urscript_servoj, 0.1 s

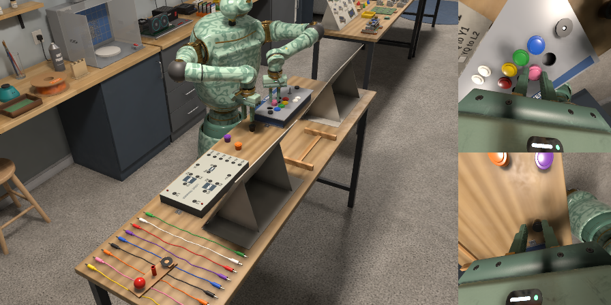R joints 118 46 -106 110 -113 97 -73, 501 -204 87, 0 0 -100, -96 -27 0, 30. L joints 116 14 -101 105 128 -94 83, 444 3 87, -1 0 -100, -58 -82 1, 23. Torso joints 209. Base. Camera 1825 -1229 1035, -68 47 -56, 59 80 -5
servoj([2.0620, 0.7948, -1.8440, 1.9173, -1.9637, 1.7007, -1.2753]) # right
rq_move(186) # right
servoj([2.0323, 0.2358, -1.7654, 1.8321, 2.2380, -1.6487, 1.4416]) # left
rq_move(202) # left
set_torso([0.209])
set_base([0.000, 0.000, 0.0000])

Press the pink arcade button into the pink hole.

servoj([1.9918, 0.2376, -1.7616, 1.8346, 2.1989, -1.6521, 1.4520]) # left
rq_move(254) # left
